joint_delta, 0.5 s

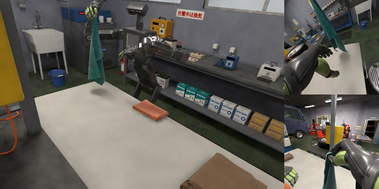R joints 85 26 -26 111 65 -85 63, 458 -34 1404, 22 72 -66, 88 15 46, 0, tips 16 45 122, 23 59 126, 4 58 127, -13 49 122, -27 51 109. L joints 47 82 -32 120 123 -62 -26, 367 234 1134, -2 -30 -95, -49 84 -26, 67, tips 15 -6 125, 21 -88 126, 4 -88 125, -13 -89 121, -27 -89 109. Torso joints 474. Base. Camera 1216 1193 1549, -65 -59 -47, -70 71 8

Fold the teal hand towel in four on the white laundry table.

Rt505535477i496472486m501484492l500500500 L500500500500500500500499t500500500i500500500m500501500r500500500l500498500 B500500500
